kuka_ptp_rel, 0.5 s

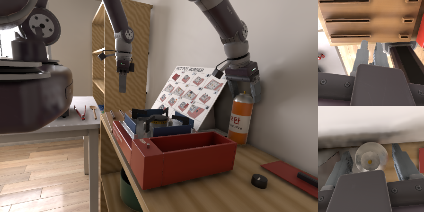R joints -15 64 -2 53 -8 35 15, 712 -30 176, 49 5 -87, 10 -99 0, 75. L joints 20 4 40 107 0 29 -36, 347 295 147, -1 -1 -100, -26 -97 1, 14. Torso joints 721. Base. Camera 158 -492 262, 41 88 -22, 91 -41 7

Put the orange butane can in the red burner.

R: PTP_REL {A1 -0.04, A2 2.88, A3 -0.68, A4 -3.15, A5 0.04, A6 0.80, A7 -0.03}
R: GRIP(34.5)
